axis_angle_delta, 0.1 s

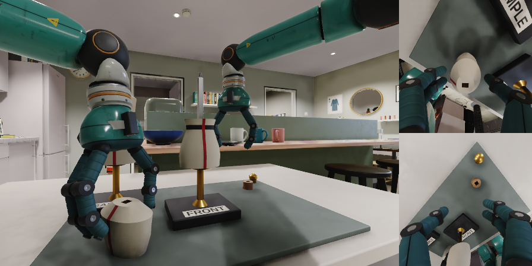R 608 -275 142, 0 2 -100, -68 -74 -1, 63, tips 0 -41 145, 12 40 147, -12 39 147. L 446 -11 60, -16 -14 -98, 66 -75 -1, 70, tips 0 44 145, 12 -43 147, -12 -43 147. Base. Head -19 0. Camera 179 -29 169, 95 -33 0, -33 -95 0

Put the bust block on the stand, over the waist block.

right position: 0.0 0.0 0.0; gripper: 6.3; thumb: 0.0 0.0 0.0; index: 0.0 0.0 0.0; middle: 0.0 0.0 0.0
left position: 0.0 -0.1 -0.7; rotation: -0.45 -0.89 0.08 0.1; gripper: 6.9; thumb: 0.0 0.0 0.0; index: 0.0 0.0 0.0; middle: 0.0 0.0 0.0
base: 0.0 0.0 0.0
